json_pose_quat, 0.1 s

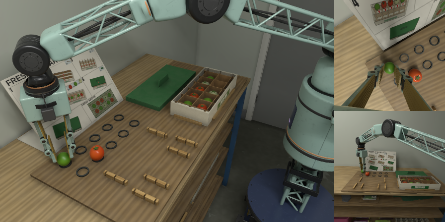R 773 779 70, 0 0 -100, -62 -78 0, 38. Base. Camera 161 1184 695, 39 -72 -58, -88 -48 1
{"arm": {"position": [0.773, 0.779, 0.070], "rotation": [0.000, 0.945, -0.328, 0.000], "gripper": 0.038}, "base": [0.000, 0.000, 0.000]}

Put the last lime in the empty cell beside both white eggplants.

{"arm": {"position": [0.773, 0.779, 0.074], "rotation": [-0.001, 0.944, -0.329, 0.000], "gripper": 0.032}}
